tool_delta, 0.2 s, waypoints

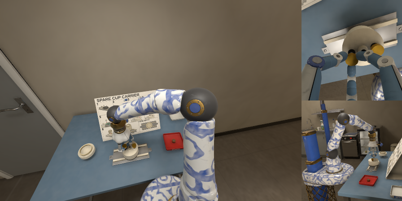R -150 574 332, 0 100 0, 81 1 -58, 20, tips 0 -18 146, 16 9 146, -16 9 146. Base. Camera 678, 0 60 80, 100 0 0

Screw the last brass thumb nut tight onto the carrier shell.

R500500500500500500485t500512494i484491491m515491492 B500500500
